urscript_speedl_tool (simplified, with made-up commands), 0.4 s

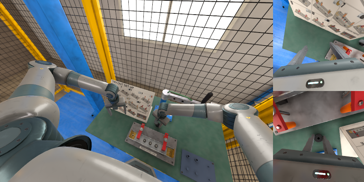R 188 794 328, 1 100 0, -68 1 73, 37. L -145 651 362, 0 100 0, 99 0 13, 101. Base. Camera 1667, 0 73 68, 100 0 0

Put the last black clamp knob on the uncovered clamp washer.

right: speedl(in_tool([0.037, -0.055, -0.171, -0.01, -0.01, -1.02]), a=5)
right: rq_move(201)
left: speedl(in_tool([0.051, 0.072, -0.177, -0.09, 0.01, 0.76]), a=5)
left: rq_move(146)
set_base([0.000, 0.000, 0.000])
